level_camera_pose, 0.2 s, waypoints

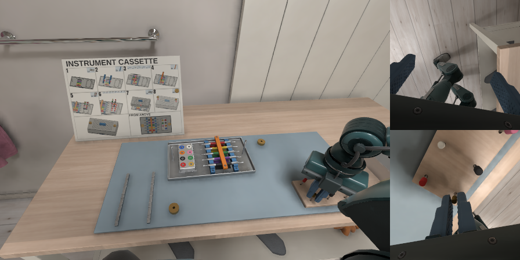R 317 441 253, 0 100 0, 78 0 -63, 9. L -487 329 8, -1 100 0, 30 0 95, 110. Base. Camera 1311, 0 65 76, 100 0 0
R579610313500600500578500437009 L378582252499600500530500595110 B500500500

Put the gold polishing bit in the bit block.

R579610313500600501578501437000
